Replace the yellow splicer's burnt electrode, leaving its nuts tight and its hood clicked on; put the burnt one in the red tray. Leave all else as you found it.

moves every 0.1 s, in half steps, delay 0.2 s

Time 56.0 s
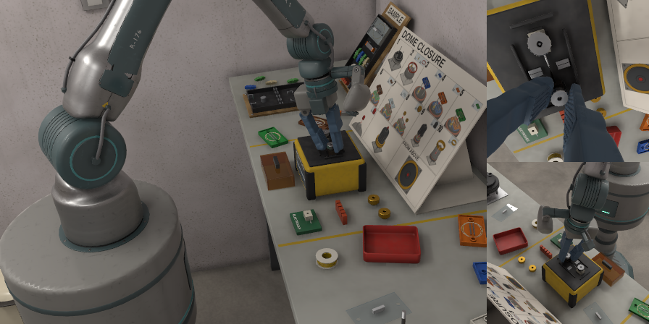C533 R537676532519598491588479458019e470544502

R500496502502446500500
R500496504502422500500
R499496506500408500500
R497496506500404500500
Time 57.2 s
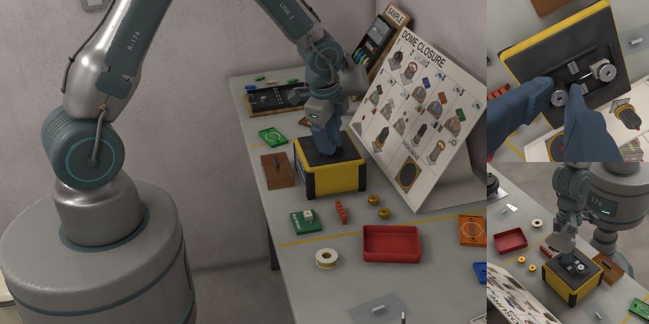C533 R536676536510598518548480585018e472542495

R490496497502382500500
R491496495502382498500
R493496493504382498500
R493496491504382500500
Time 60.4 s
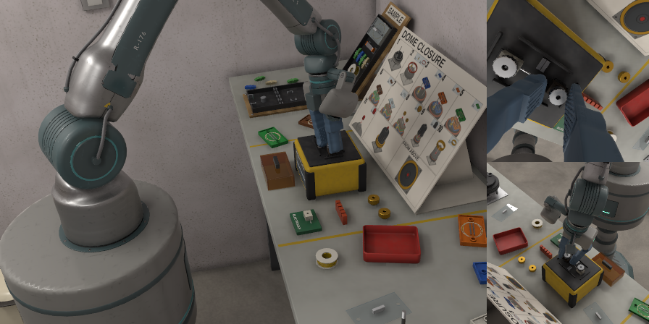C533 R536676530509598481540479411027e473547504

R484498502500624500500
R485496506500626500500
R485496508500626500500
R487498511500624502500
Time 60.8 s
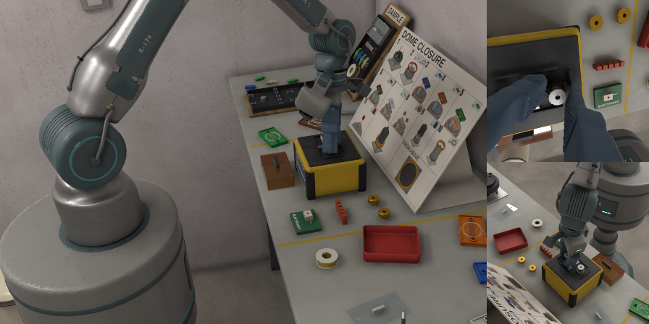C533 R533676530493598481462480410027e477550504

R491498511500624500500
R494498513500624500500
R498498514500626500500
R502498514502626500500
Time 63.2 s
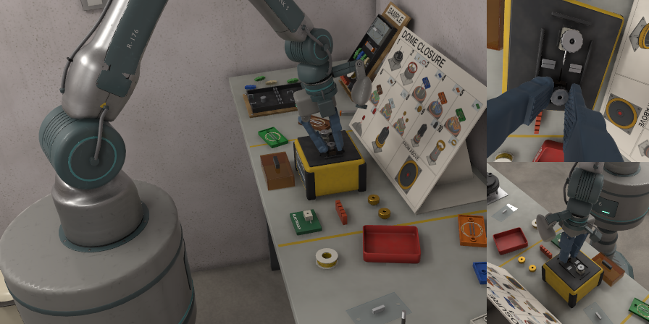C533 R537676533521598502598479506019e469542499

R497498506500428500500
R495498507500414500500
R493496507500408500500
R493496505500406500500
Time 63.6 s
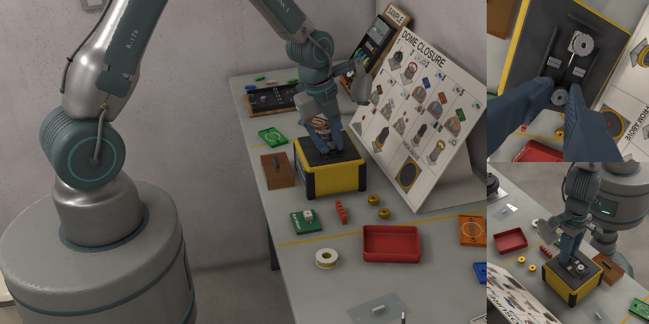C533 R537676534520598507592479532018e470542498

R491496505502406500500
R490496503502400500500
R490496503502392500500
R488496501502384500500
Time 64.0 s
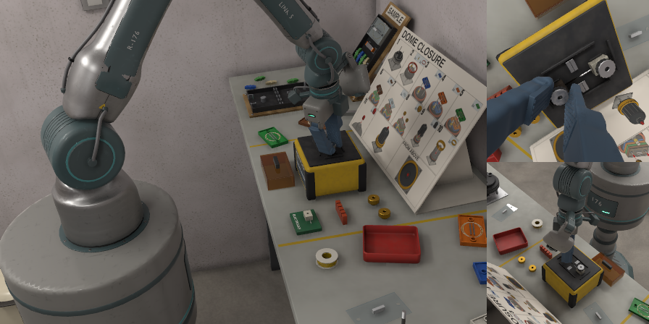C533 R536676535510598518548479586018e473543495

R488496499502378500500
R488496497502376498500
R489496493502374498500
R491496491502374500500
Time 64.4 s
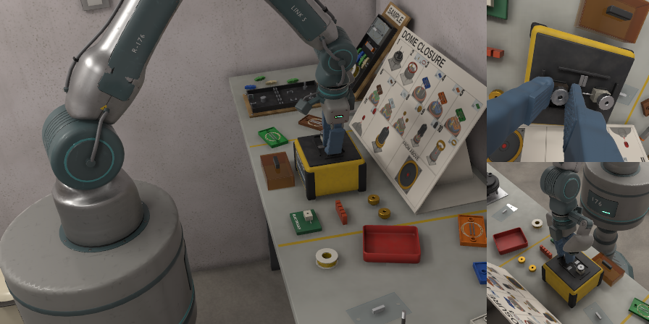C533 R533676536493598519470480593018e477546495

R493496489502374500500
R495496487502374500500
R497496488502374500500
R500496486502374502500
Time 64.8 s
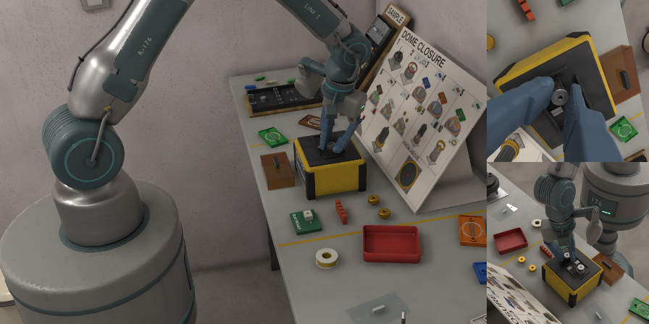C533 R532676534482598509414480547018e480549497

R504496486502374502500
R505496489500374500500
R507496489500374500500
R509496491500374500500
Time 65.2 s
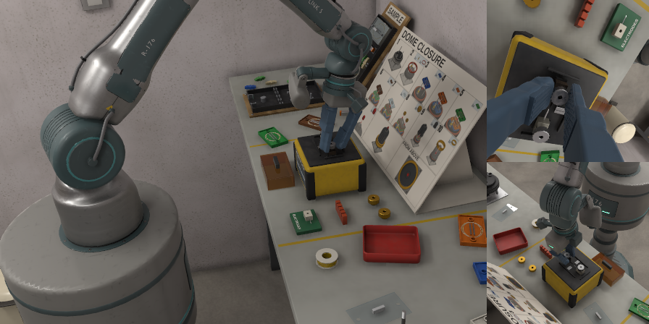C533 R531676532481598492409480463018e480551502

R511496493500376500500
R513496495500376500500
R512496497500374500500
R512496501500382500500
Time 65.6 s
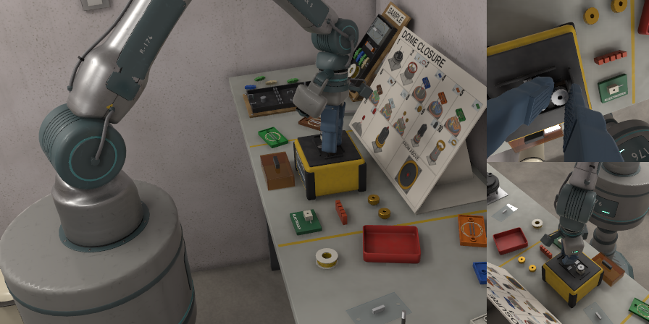C533 R533676530494598480470479407018e477550505

R510496501500406500500
R506496503500436500500
R502496500500468500500
hold
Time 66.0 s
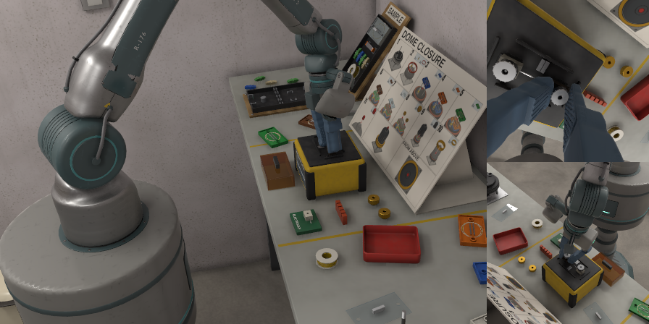C533 R535676530510598482545479413018e473546504

hold
R500496500500500500510
R500496500500500500508
hold
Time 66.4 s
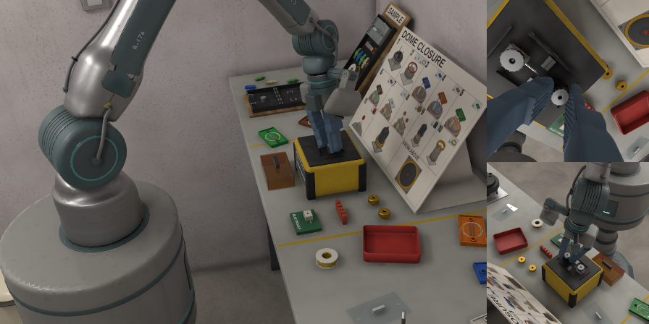C533 R536676531512598483557479421018e472546504

hold
R496498498500502500500
R496498496500522500500
R495498491500550500500
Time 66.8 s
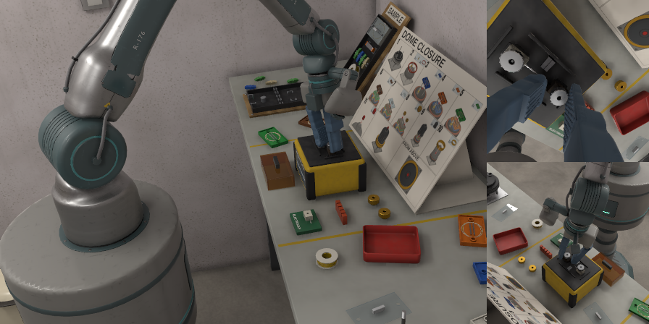C533 R536676531512598483557479421027e472546504

R491498491500584500500
R487498492500608500500
R484496498500622500500
R482498500500624500500
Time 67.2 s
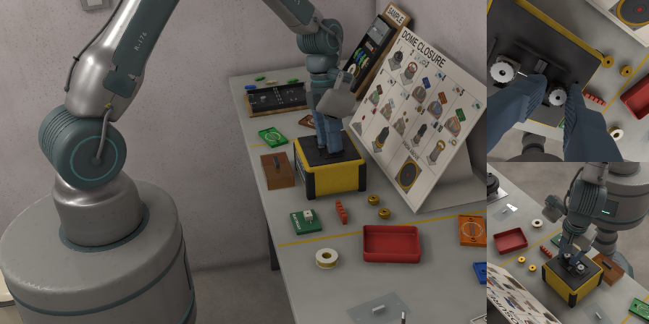C533 R535676530506598480530479407027e474547504

R483498504500624500500
R485498506500624500500
R487498511500626500500
R490498513500626500500
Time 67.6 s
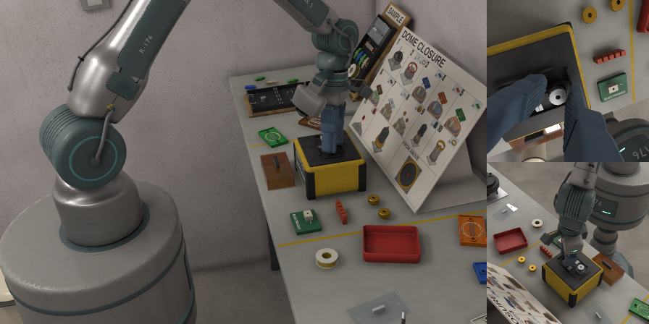C533 R532676530490598482449480416027e478550504

R492498513500624502500
R496496514500624500500
R500496514500624500500
R504496515500626500500
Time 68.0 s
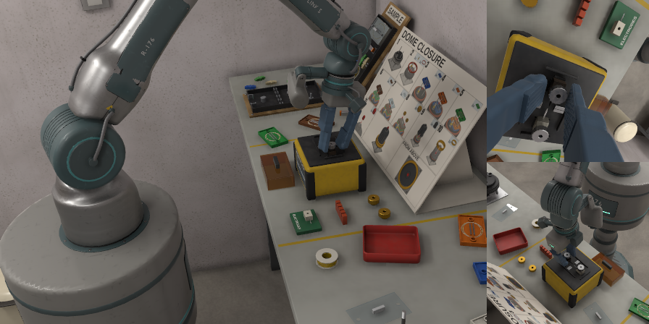C533 R531676533480598497403479486027e480551501

R507498511500626500500
R511498509500624498500
R511498507500624498500
R514498504500624500500
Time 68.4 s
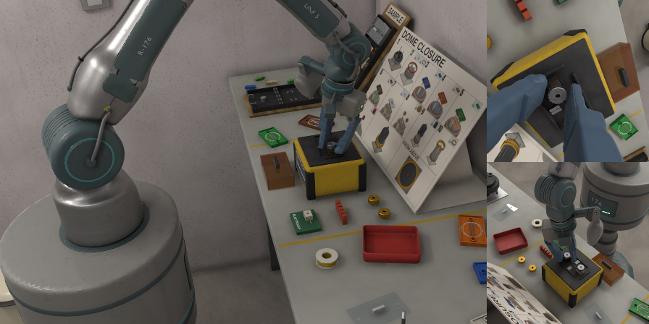C533 R532676536486598515435479573027e478547496

R514498500500624500500
R514498498500620500500
R511496495500614498500
R509498493498604498500
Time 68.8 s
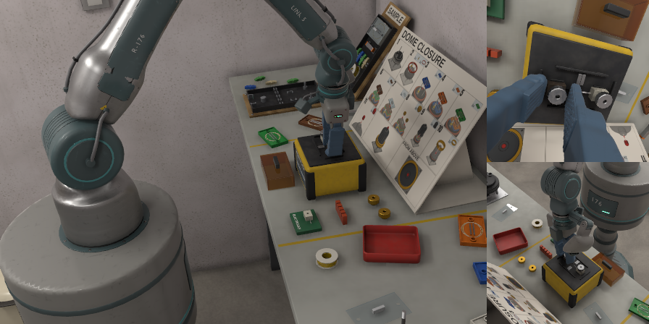C533 R535676537500598521503479598027e475544495

R507496491498598500500
R507498491498596500500
R505498489498594500500
R503498488500588498500
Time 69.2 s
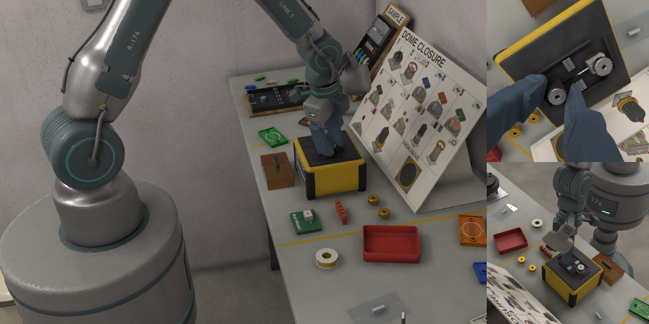C533 R537676536514598515569479570027e471542496

R497498490500576498500
R495498491500556500473
R495498493498530500500
hold
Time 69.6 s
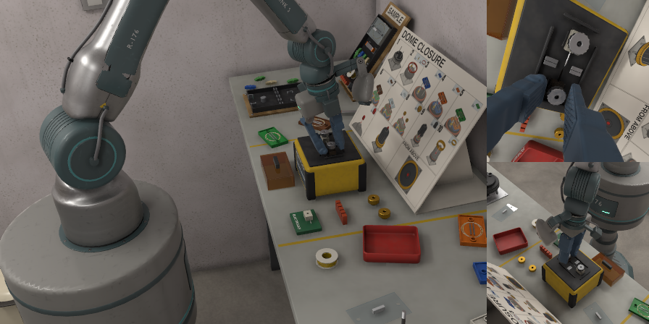C533 R538676534521598505596479518027e470542498

hold
hold
hold
R500496500500488500500
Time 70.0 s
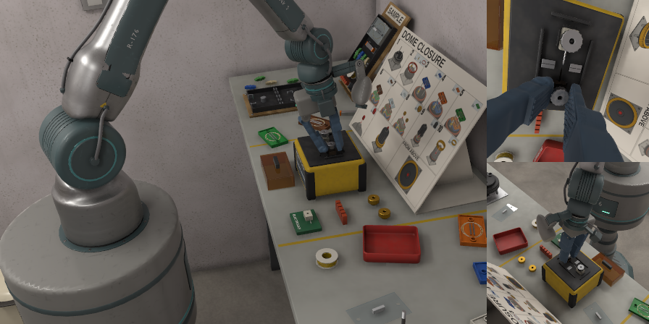C533 R537676533521598501598479505018e469542499

R498496504502462500500
R497496506502436500500
R495496507502418500500
R495496507500410500500
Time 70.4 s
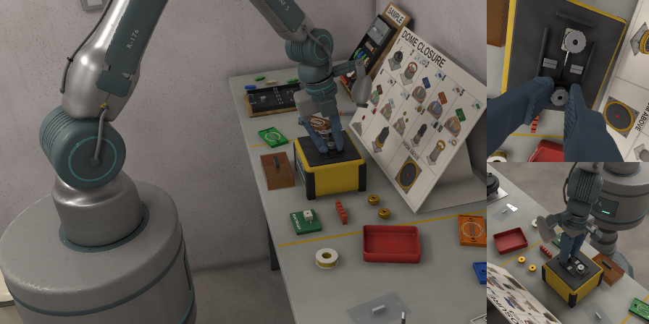C533 R537676534520598505595479522018e470542498

R493496505500406498500
R491496505500406498500
R491496505502402498500
R490496503502394500500
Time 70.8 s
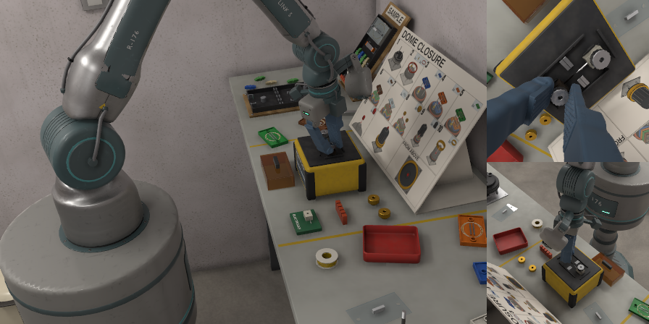C533 R536676535513598515565480573018e472542495

R488496503502386500500
R488496499502380500500
R488496497502376498500
R489496495504374500500
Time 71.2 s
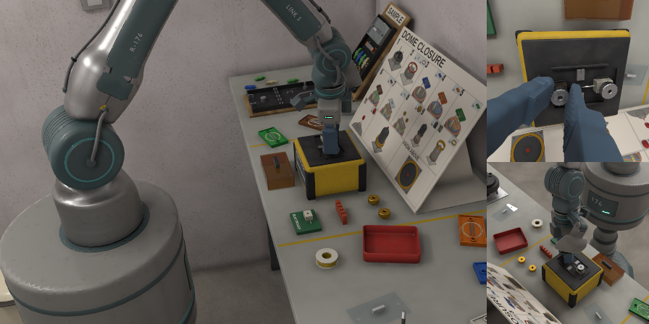C533 R534676536499598520498480598018e476545495

R489496493504374500500
R491496491502374500500
R493496489502374500500
R497496488502374500500
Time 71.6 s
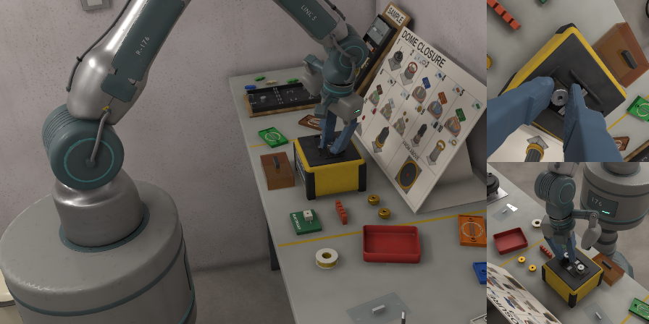C533 R532676535485598514431479569018e479548496

R499496488502374500500
R501496488502374500500
R505496489500374500500
R507496489500374500500
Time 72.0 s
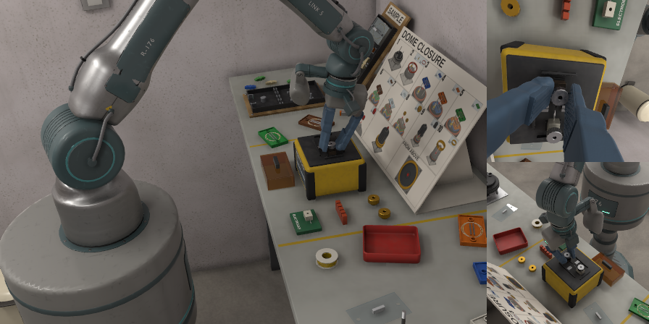C533 R531676533480598498403480491018e480551500

R509496491500372500500
R511496493500372500500
R513496495500374500500
R512496497500374500500
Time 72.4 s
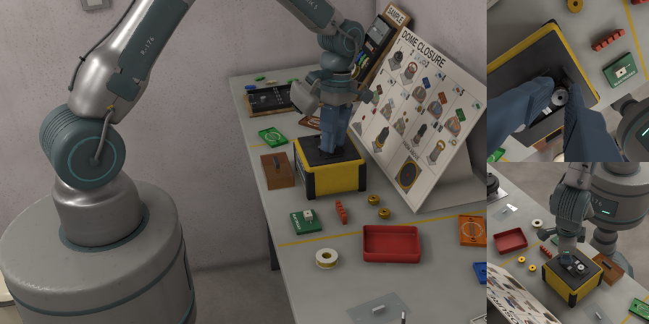C533 R533676530490598482454479414018e477550505

R512496501500378500500
R510496503500398500500
R506496503500426500500
R504496502500458500500
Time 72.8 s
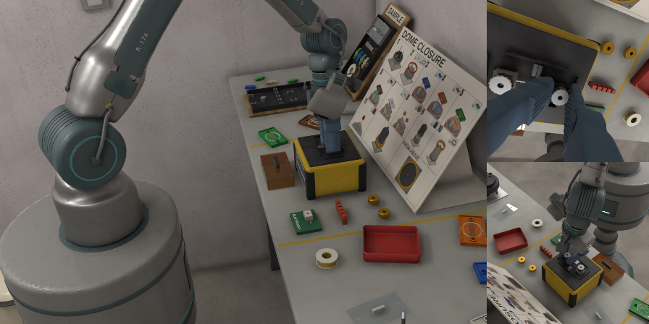C533 R535676530507598480535479409018e473547505

hold
R500496500
hold
hold
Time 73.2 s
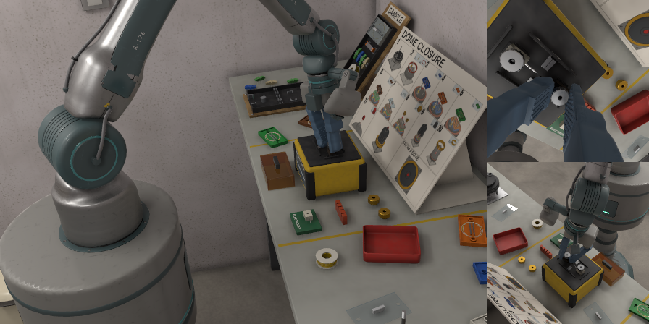C533 R536676531512598483557479421018e472546504

R498498500500500500500
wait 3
R498498498500500500510
R498498498500500500508
hold
hold
R498498498500510498500
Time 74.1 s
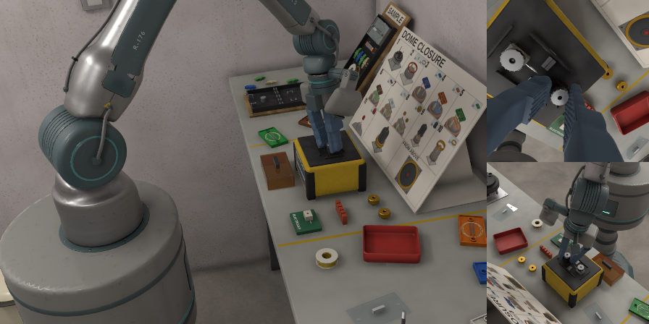C533 R536676531512598483558479421029e472546504

R496496496500536498500
R493496491500566500500
R489496491500596500500
R487498494500616500500
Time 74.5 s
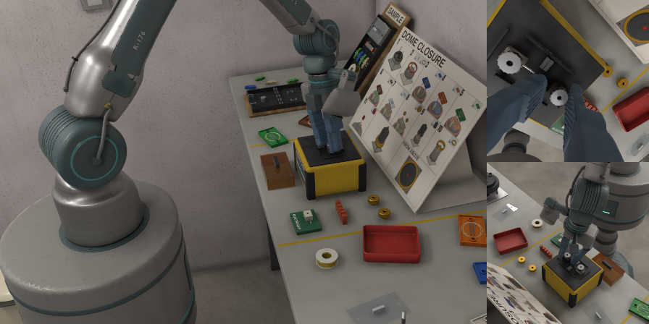C533 R536676530510598481544479413026e473547504

R484496500500624500500
R483498504500626500500
R483498506500624500500
R485498508500624500500
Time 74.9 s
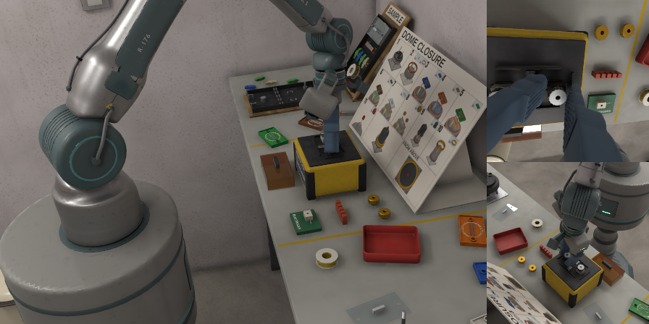C533 R533676530493598481468480407026e477550504

R489498511500624500500
R493498511500626500500
R496498514500626502500
R498496514500624500500
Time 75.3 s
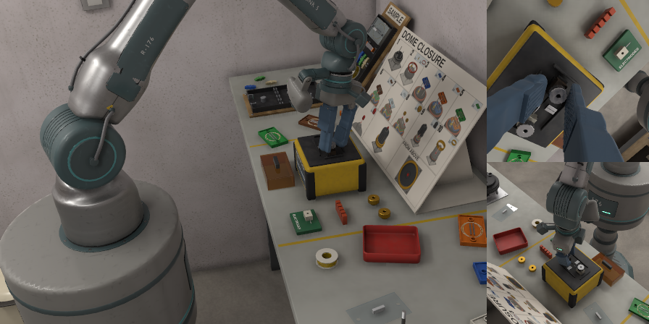C533 R531676532482598491413480455026e479551502

R502496514500624500500
R505498513500624500500
R509498511500626500500
R511498509500624498500
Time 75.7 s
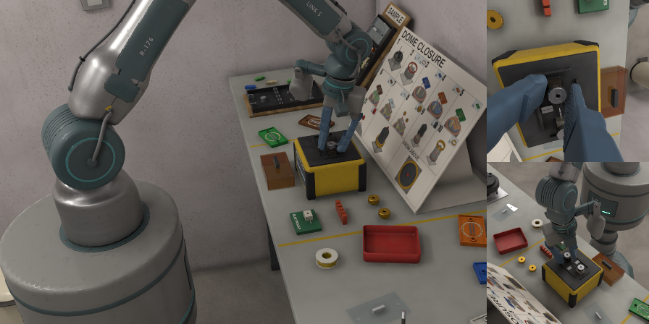C533 R531676535481598508410479538026e479549498

R513496506500624498500
R514496502500624498500
R512498497500622500500
R512498497500618500500
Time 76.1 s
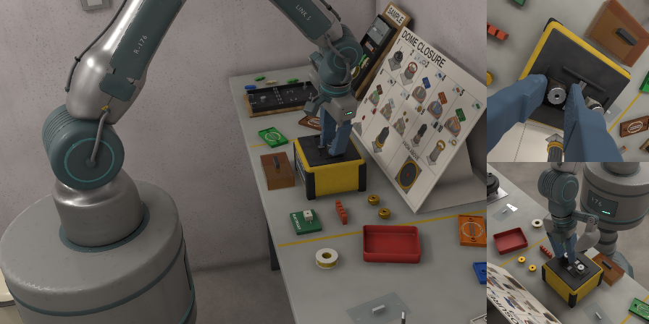C533 R534676537496598520482479596026e475544495

R511498495500610500500
R509498493498602500500
R507498489498596498500
R505498489498594498500
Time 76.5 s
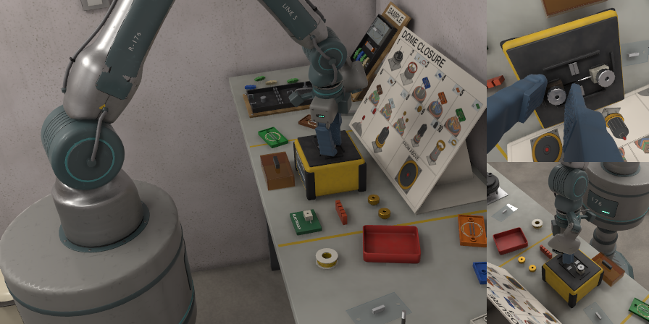C533 R536676536510598518549479584026e472542495

R503496488500592500500
R501496488500582500500
R497498490498568500473
R495498493498542500500
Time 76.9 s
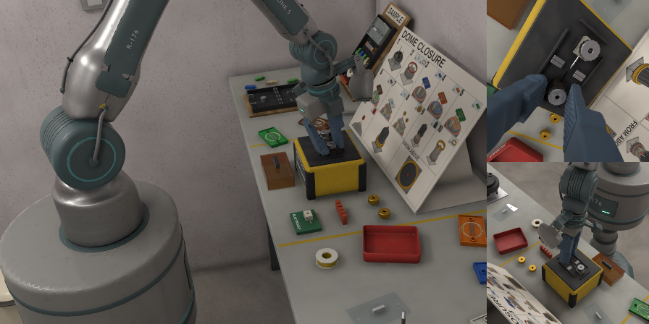C533 R538676534519598508591479537026e470542497

R496498496500518500500
hold
hold
R500496502500476500500
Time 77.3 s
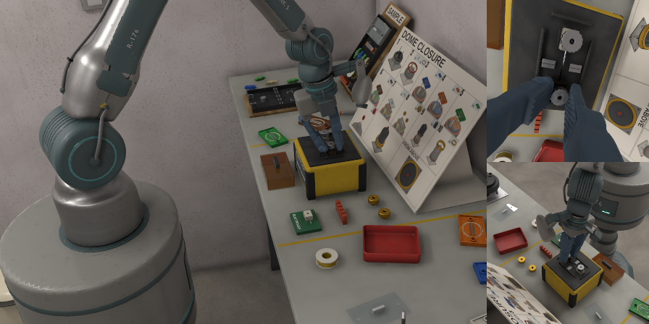C533 R537676533521598501598479506018e469542499

R498496504500448500500
R495496505500424500500
R495496507500414500500
R493496507502408500500
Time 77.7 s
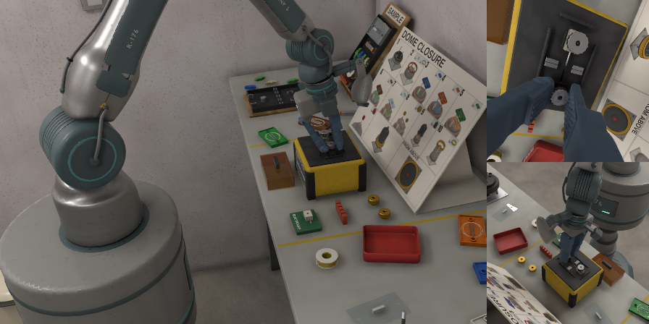C533 R537676534520598505595480522018e469542498

R491496505502406500500
R491496505502404498500
R490496503502398498500
R490496503502390498500
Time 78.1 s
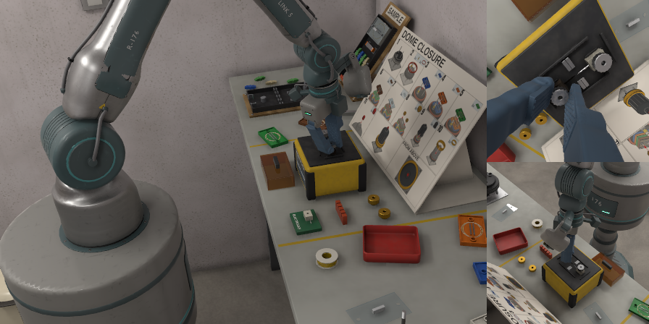C533 R536676535512598517559480578018e472542495

R488496501502382500500
R488496499502378500500
R488496497502374500500
R489496495504374500500
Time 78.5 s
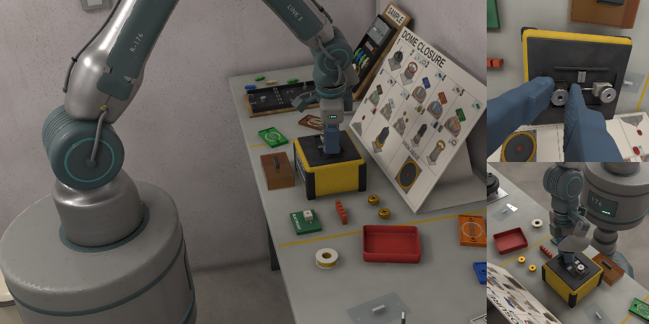C533 R534676536497598520487480597018e476545495

R491496491504374500500
R493496489504374500500
R495496489502374500500
R497496488502374500500
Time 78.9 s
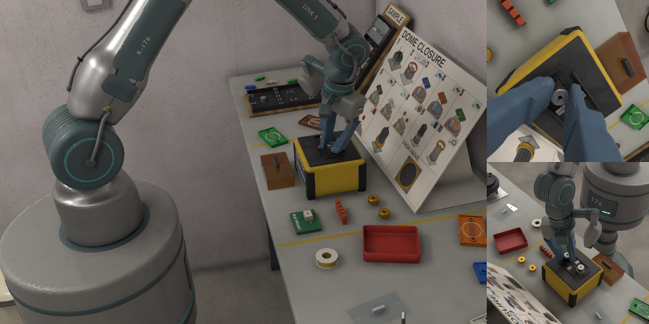C533 R532676535484598512423479561018e479548497

R499496488502374500500
R503496488502374500500
R505496489500374500500
R507496491500374500500
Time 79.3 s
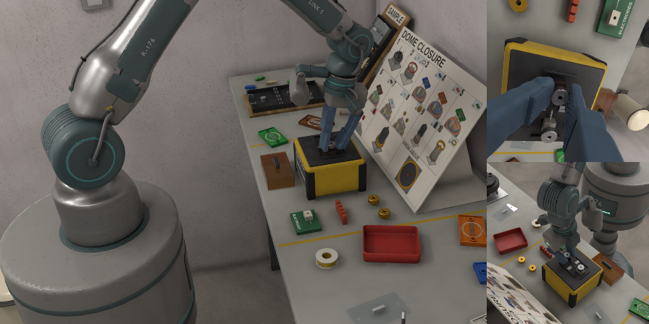C533 R531676532480598496404479480018e480551501

R509496493500374500500
R511498495502374500500
R512498497502374500500
R512498499500374500500
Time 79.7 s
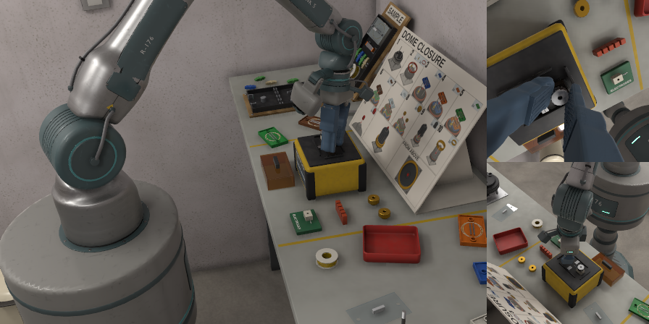C533 R533676530493598481464479409018e476550505

R510498501500386500500
R508498503500412500500
R504498502500444500500
R502498500500472500500
